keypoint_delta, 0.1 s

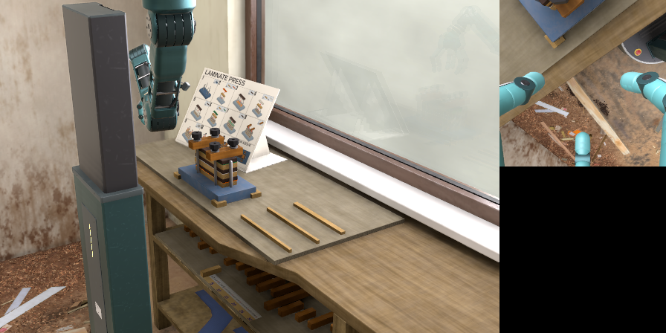R -302 678 2121, 0 100 1, -57 1 -82, 89, tips 0 -53 152, 46 26 153, -46 26 152. Base. Camera 926, 0 37 93, 100 0 0

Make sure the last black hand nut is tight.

R460497495492502507503499489t500499500i501500500m499500500
